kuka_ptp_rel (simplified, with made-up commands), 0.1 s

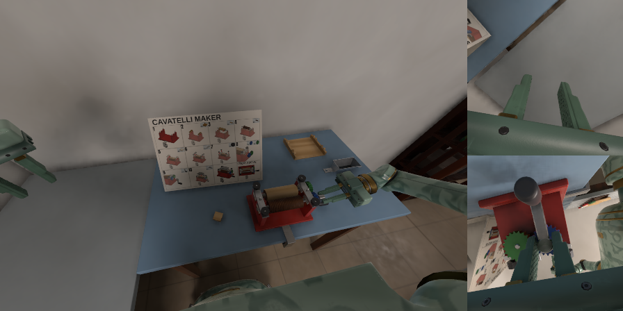R joints 24 74 -54 75 -53 94 25, 337 -378 82, 2 94 -34, -100 2 0, 19. L joints 136 73 -117 120 -113 114 -135, 387 350 317, 0 -1 -100, -62 79 -1, 36. Torso joints 337. Base. Camera 144 -15 591, 66 -13 -74, -19 -98 0

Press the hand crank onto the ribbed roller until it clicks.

R: PTP_REL {A1 -0.06, A2 -0.03, A3 0.00, A4 0.09, A5 0.06, A6 -0.16, A7 0.05}
R: GRIP(0.4)
